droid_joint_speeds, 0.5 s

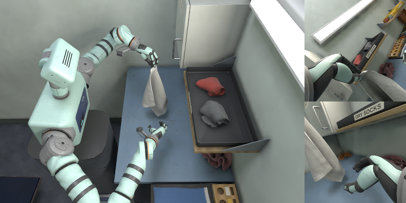R joints 60 63 -54 119 87 -32 76, 457 -29 200, -27 81 -53, 95 31 -1, 45, tips 13 10 105, 18 67 105, 4 68 105. L joints 71 79 -16 131 100 -87 72, 452 174 421, 42 -21 -88, -79 39 -47, 0, tips 12 -31 105, 18 -44 106, 3 -42 106. Torso joints 226. Base. Camera 464 -589 1072, -2 63 -77, 100 0 -2

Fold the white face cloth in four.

[0.09, -0.45, 0.03, -0.49, 0.89, -0.22, -0.89, 0.60, 0.000, 0.016, -0.002, 0.000, -0.013, -0.002, 0.000, -0.011, -0.002, 0.00, 0.00, 0.00, 0.00, 0.00, 0.00, 0.00, 1.00, 0.000, 0.000, 0.000, 0.000, 0.000, 0.000, 0.000, 0.000, 0.000, 0.000, 0.000, 0.000, 0.000]
